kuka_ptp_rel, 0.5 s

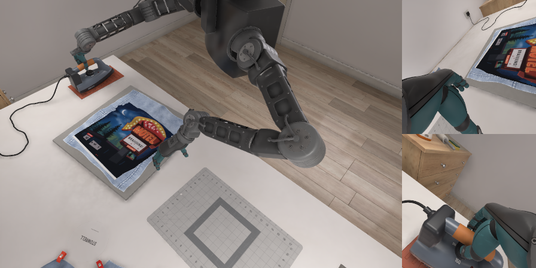R joints 48 50 -54 78 28 -82 86, 621 -472 123, -1 0 -100, 47 -88 0, 26, tips 15 25 124, 21 67 125, 4 65 125, -13 66 122. L joints 38 85 -74 142 21 -57 74, 359 271 134, -2 1 -100, -100 7 2, 96, tips 15 11 123, 22 -104 124, 4 -105 125, -12 -106 122. Torso joints 453. Base. Camera 466 851 986, -23 -59 -77, -93 36 1

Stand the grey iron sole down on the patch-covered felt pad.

R: PTP_REL {A1 0.05, A2 -0.03, A3 0.00, A4 -0.08, A5 -0.01, A6 0.02, A7 -0.05}
R: GRIP(4.4)
R: SET_thumb({thumb_x 2.1, thumb_y 25.5, thumb_z -8.7})
R: SET_index({index_x -1.0, index_y -13.5, index_z -4.6})
R: SET_middle({middle_x 0.0, middle_y -7.5, middle_z -3.1})
R: SET_ring({ring_x 0.9, ring_y -2.4, ring_z -1.6})
L: PTP_REL {A1 -1.42, A2 14.04, A3 1.14, A4 -3.08, A5 9.07, A6 20.13, A7 -13.77}
L: GRIP(95.4)
